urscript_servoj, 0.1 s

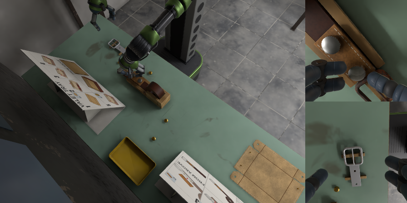R joints -23 -14 109 -16 -60 -155, 416 -103 150, -2 0 -100, -100 -3 2, 80, tips 0 -49 146, 12 48 147, -12 48 147. L joints 0 2 75 33 -52 122, 504 174 39, -2 2 -100, 72 -69 -3, 26, tips 0 22 129, 12 -20 130, -12 -21 131. Torso joints 811. Base. Camera 766 637 903, -24 -31 -92, -69 72 -6
servoj([-0.4070, -0.2387, 1.9071, -0.2713, -1.0406, -2.6969]) # right
rq_move(94) # right
set_thumb([0.000, -0.049, 0.146]) # right
set_index([0.012, 0.048, 0.147]) # right
set_middle([-0.012, 0.048, 0.147]) # right
servoj([-0.0067, 0.0380, 1.3025, 0.5706, -0.9056, 2.1254]) # left
rq_move(203) # left
set_thumb([0.000, 0.022, 0.129]) # left
set_index([0.012, -0.020, 0.130]) # left
set_middle([-0.012, -0.021, 0.131]) # left
set_torso([0.811])
set_base([0.000, 0.000, 0.0000])

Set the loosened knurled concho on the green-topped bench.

rq_move(93) # right
servoj([0.0409, 0.1402, 1.1834, 0.6992, -1.2884, 1.5269]) # left
rq_move(199) # left
set_thumb([0.000, 0.023, 0.129]) # left
set_index([0.012, -0.021, 0.130]) # left
set_base([0.000, 0.000, 0.0002])
